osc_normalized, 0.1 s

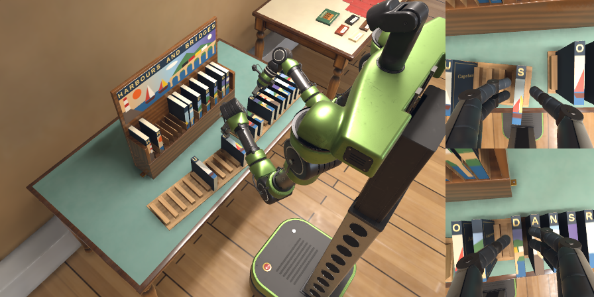R 595 -309 180, 32 -8 -94, -1 -100 8, 29, tips 0 -24 146, 12 23 147, -12 22 147. L 546 -29 180, 26 4 -96, -12 -99 -8, 30, tips 0 25 146, 12 -23 147, -12 -23 147. Base. Camera -97 823 1480, 37 -46 -80, -78 -63 0

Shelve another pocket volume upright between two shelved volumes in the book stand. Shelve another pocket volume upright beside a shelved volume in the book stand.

[0.001, 0.000, -0.055, 0.003, 0.050, 0.000, 0.53, 0.000, 0.000, 0.000, 0.000, 0.000, 0.000, 0.000, 0.000, 0.000, 0.001, 0.001, -0.054, 0.005, 0.048, 0.000, 0.52, 0.000, 0.000, 0.000, 0.000, 0.000, 0.000, 0.000, 0.000, 0.000, 0.000, 0.000, 0.000]
